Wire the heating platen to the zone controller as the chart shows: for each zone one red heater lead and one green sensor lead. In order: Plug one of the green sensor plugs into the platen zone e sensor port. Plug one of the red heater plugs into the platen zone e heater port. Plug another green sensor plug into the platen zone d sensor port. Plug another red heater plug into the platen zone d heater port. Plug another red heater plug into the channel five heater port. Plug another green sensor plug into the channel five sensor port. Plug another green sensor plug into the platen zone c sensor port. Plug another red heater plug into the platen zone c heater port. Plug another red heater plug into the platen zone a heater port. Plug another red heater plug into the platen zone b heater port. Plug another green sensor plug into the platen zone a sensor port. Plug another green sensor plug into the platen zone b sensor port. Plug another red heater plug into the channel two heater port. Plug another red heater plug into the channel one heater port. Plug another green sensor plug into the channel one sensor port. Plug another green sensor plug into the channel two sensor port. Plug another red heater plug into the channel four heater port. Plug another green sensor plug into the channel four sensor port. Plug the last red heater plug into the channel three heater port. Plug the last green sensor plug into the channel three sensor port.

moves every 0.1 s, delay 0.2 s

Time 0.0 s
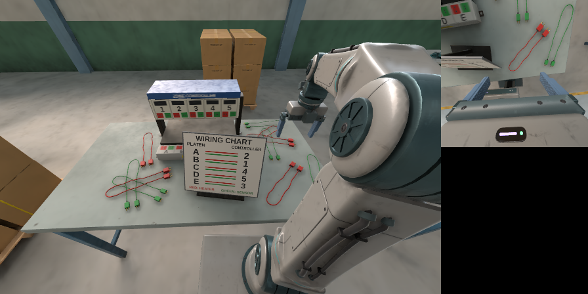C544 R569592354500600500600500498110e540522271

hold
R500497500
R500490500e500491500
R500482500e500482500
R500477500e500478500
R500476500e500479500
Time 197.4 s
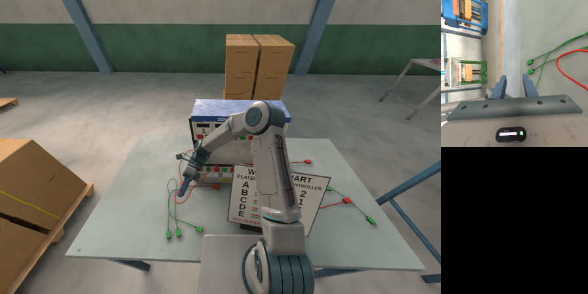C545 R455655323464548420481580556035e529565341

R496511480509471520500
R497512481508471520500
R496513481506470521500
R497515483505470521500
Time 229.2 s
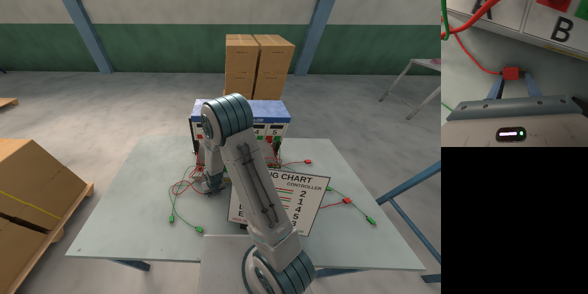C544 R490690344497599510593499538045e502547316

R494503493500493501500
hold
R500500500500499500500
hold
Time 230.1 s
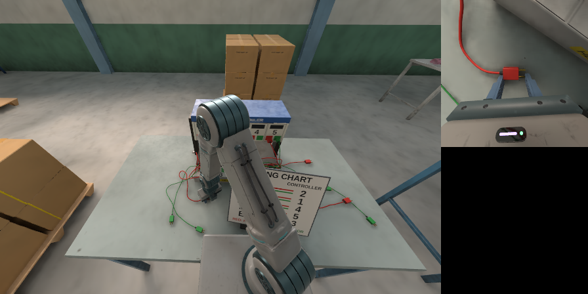C544 R486691340495599509585500553045e501548316

hold
hold
hold
R499498500
R499493499
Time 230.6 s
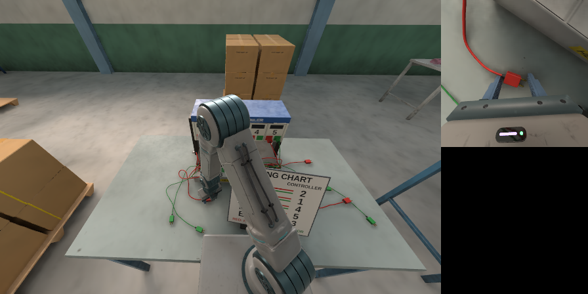C544 R486691340495599509585500553056e501548316

R499485498500501500500
R500478496
R502478495500508497500
R504485495499519493500
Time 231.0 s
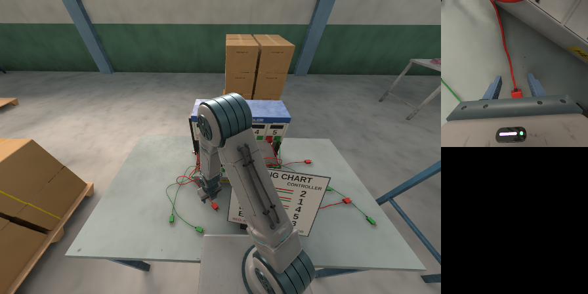C545 R486687339495599509585500552056e503543311

R504491495499528491500
R505492496501532491500
R505491496504533491495
R502490497506533491500
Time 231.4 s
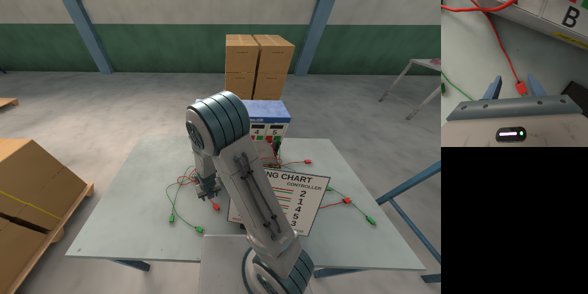C545 R487681337507599508597491523056e493541299

R500490499508533492493
R499490500510533492500
R498491502512532492495e464518463
R497492504514531492500
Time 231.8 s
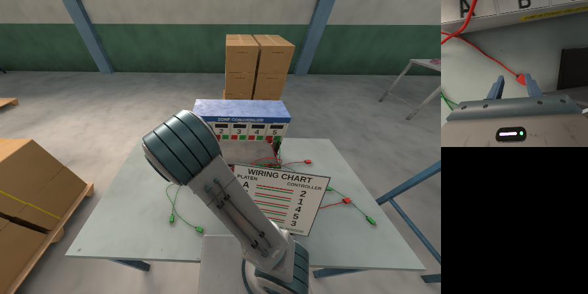C545 R488676337524597510594480472045e479545285

R494494506516530492500
R490498508518529492500
R487502508519526493500
R486506506519522495500
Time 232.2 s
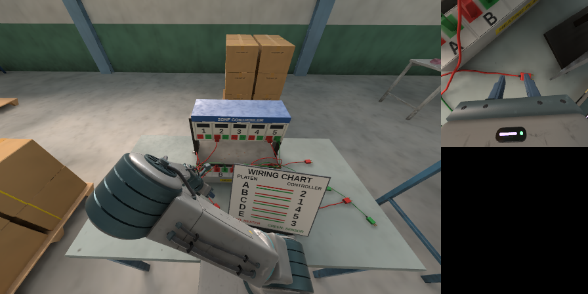C544 R486673339541590515567481428040e463557270

R488507504515517496500
R492506503510511497500
R496504502506505499500
R499502501
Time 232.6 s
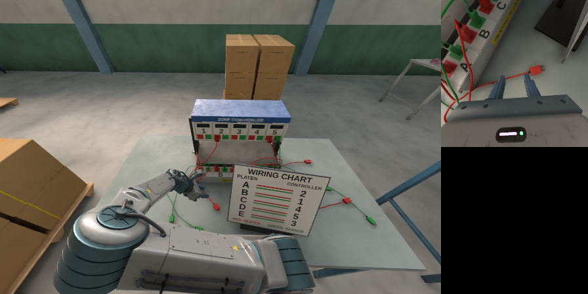C544 R480675341553582521541497409040e453572261

R500500500
R500500500500500500500
hold
hold
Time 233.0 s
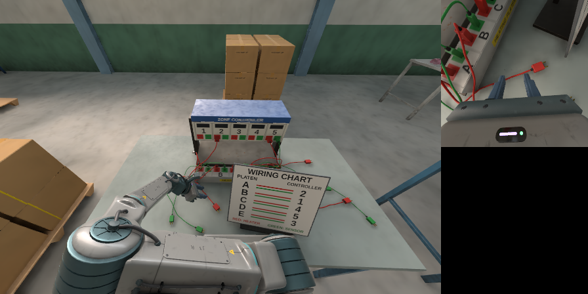C545 R480676341555581523538500408040e452573259

R503496498501505502500
R505491496503511504500
R508484493504520507500
R511479490505527509500
R513476490506531508500
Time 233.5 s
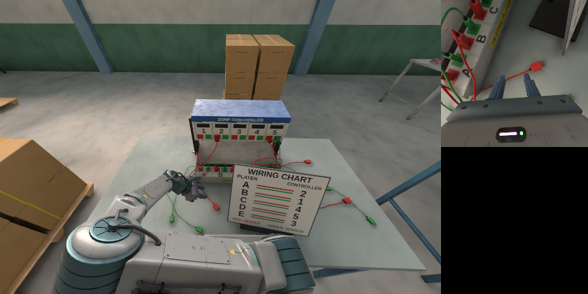C544 R482672340553583517522506403040e454570260

R511478491505532507500
R509490494502533506500
R509503498500533504500
R510517498496532501500
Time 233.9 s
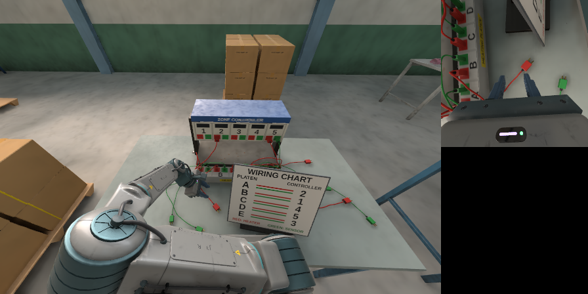C544 R486664336548588502480513403040e457565263

R511525496492531499500
R512523493489527497500
R512517491488521497500
R510510491491514497500
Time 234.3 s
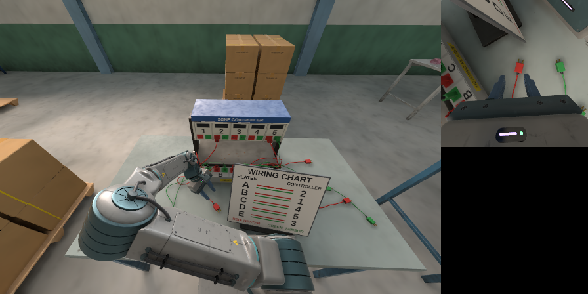C545 R490672334542587473437506423040e454573280

R506505495494509498500
R503502497
R501501499
R500500499500500500500
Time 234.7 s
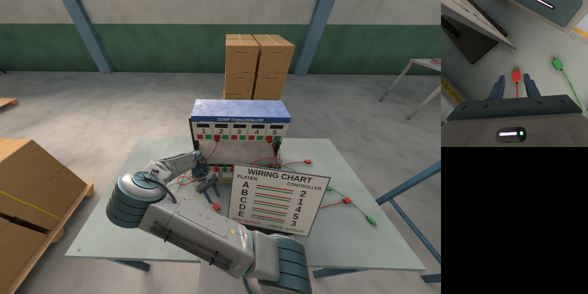C544 R494676331538581455423500436040e454578288

hold
hold
R501504499
R502510498
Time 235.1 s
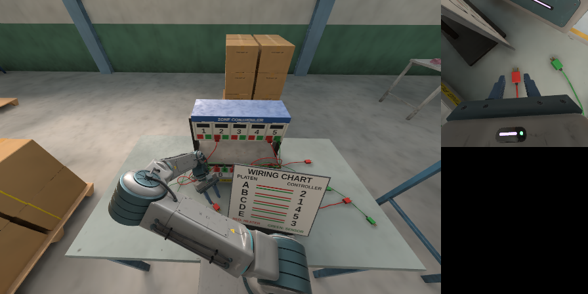C545 R494676331538581455423500436040e454578288

R502515496500501500500e495511501
R503518495
R502517495
R501513497
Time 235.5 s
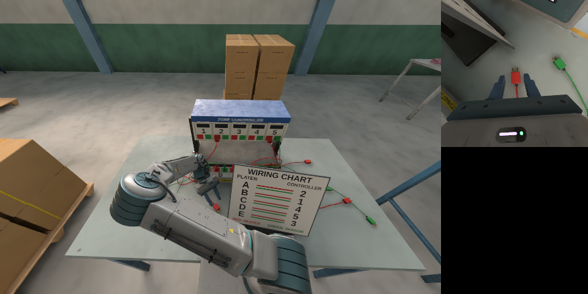C544 R494682329537581454422500437040e452582288

R501511499
R501510499
R500510499
R500509500
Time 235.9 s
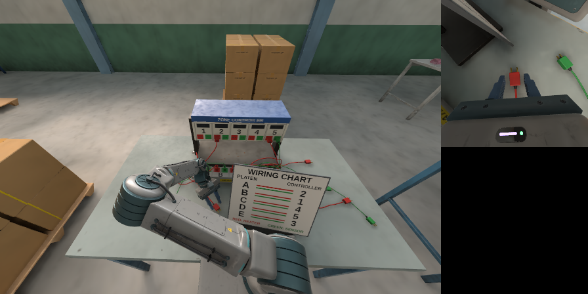C545 R495688328537581454422500437040e452585290

R500506501
R500504500
hold
hold
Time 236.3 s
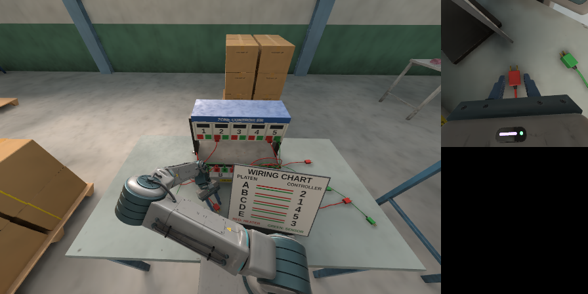C544 R495691328537581454422500437040e451587290

R500500500500500500460
hold
hold
hold
R501499500
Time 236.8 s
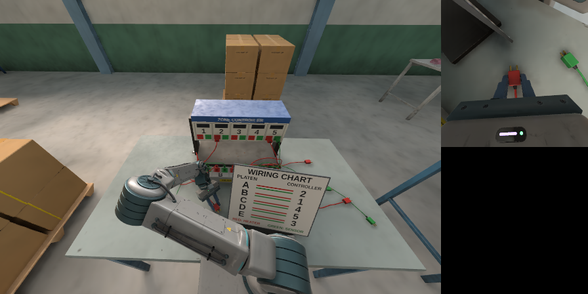C544 R495691328537581454422500437024e451587291

R500496500
R500491500
R500485500
R500481500
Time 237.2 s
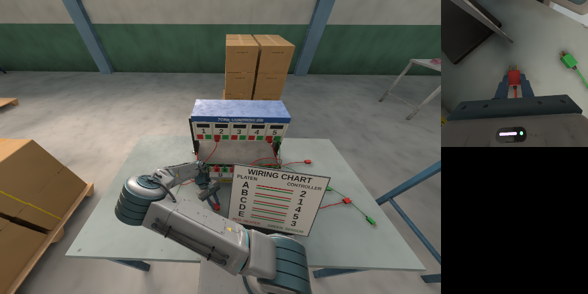C545 R495688328537581454422500437024e452586290

R500479500
R501480500
R501488500
hold
